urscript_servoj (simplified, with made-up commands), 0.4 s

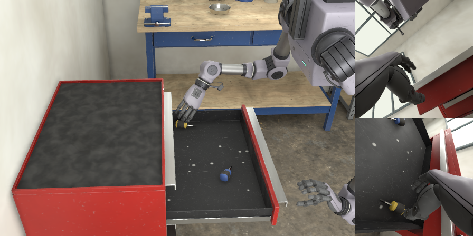R joints -5 24 103 -135 63 99, 443 -230 90, 41 -23 -88, 32 94 -10, 58, tips 15 11 124, 24 83 126, 5 83 125, -14 84 122, -36 84 109. L joints -41 -3 53 -3 109 -2, 76 242 57, 99 0 -11, -11 0 -99, 70, tips 15 -4 124, 24 -90 126, 5 -90 125, -15 -89 122, -37 -89 109. Torso joints 499. Base. Camera 542 1179 1039, -3 -82 -57, -100 4 0
right: servoj([-0.0922, 0.4123, 1.8064, -2.3491, 1.0978, 1.7310])
right: rq_move(102)
right: set_thumb([0.015, 0.011, 0.124])
right: set_index([0.024, 0.083, 0.126])
right: set_middle([0.005, 0.083, 0.125])
right: set_ring([-0.014, 0.084, 0.122])
right: set_little([-0.036, 0.084, 0.109])
left: servoj([-0.7184, -0.0513, 0.9230, -0.0553, 1.9042, -0.0340])
left: rq_move(68)
left: set_thumb([0.015, -0.004, 0.124])
left: set_index([0.024, -0.090, 0.126])
left: set_middle([0.005, -0.090, 0.125])
left: set_ring([-0.015, -0.089, 0.122])
left: set_little([-0.037, -0.089, 0.109])
set_torso([0.499])
set_base([0.000, 0.000, 0.0000])

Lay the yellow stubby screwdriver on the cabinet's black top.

right: servoj([-0.0901, 0.4000, 1.7726, -2.3635, 1.0679, 1.7286])
right: set_thumb([0.015, 0.010, 0.124])
right: set_little([-0.036, 0.084, 0.110])
left: rq_move(67)
left: set_thumb([0.015, -0.004, 0.125])
left: set_ring([-0.014, -0.089, 0.122])
left: set_little([-0.037, -0.089, 0.108])
set_base([0.000, 0.000, -0.0002])
